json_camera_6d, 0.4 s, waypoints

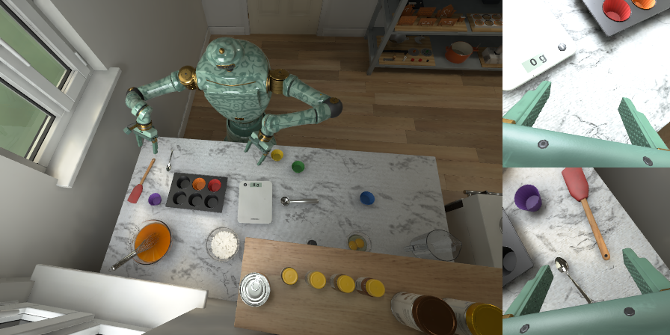R -527 -101 1227, -15 76 64, -88 -40 26, 91. L 9 -55 1209, -41 69 59, -65 -68 34, 88. Base. Camera 2055, -8 -39 -92
{"right": {"position": [-0.527, -0.101, 1.227], "rotation": [-0.456, 0.517, -0.725, -0.876, -0.402, 0.265], "gripper": 0.091}, "left": {"position": [0.009, -0.055, 1.209], "rotation": [-0.642, 0.245, -0.726, -0.649, -0.678, 0.345], "gripper": 0.088}, "base": [0.000, 0.000, 0.000]}

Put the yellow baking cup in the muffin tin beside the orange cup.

{"right": {"position": [-0.527, -0.101, 1.227], "rotation": [-0.456, 0.516, -0.725, -0.876, -0.404, 0.264], "gripper": 0.091}, "left": {"position": [0.159, -0.103, 1.230], "rotation": [-0.670, 0.221, -0.708, -0.606, -0.714, 0.350], "gripper": 0.090}, "base": [0.000, 0.000, 0.000]}
